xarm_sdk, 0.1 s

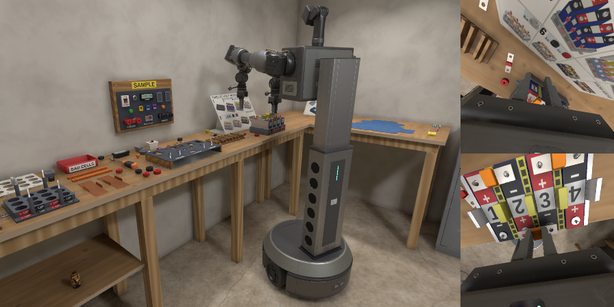R 484 -58 992, 0 0 -100, 39 -92 0, 19. L 618 140 1032, 0 0 -100, 74 -67 0, 27. Base. Camera -1140 1154 1321, 84 -44 -30, -46 -89 0
right.set_servo_cartesian([483.8, -57.5, 992.0, -179.9, 0.0, 22.8])
right.set_gripper_position(146)
left.set_servo_cartesian([618.5, 139.6, 1032.1, 179.9, 0.0, 48.0])
left.set_gripper_position(207)
base.move(0.0, 0.0, 0.0)

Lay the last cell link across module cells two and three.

right.set_servo_cartesian([484.0, -57.5, 988.8, -179.9, 0.0, 22.8])
right.set_gripper_position(0)
left.set_servo_cartesian([618.5, 139.4, 1032.1, 180.0, 0.0, 48.0])
left.set_gripper_position(205)
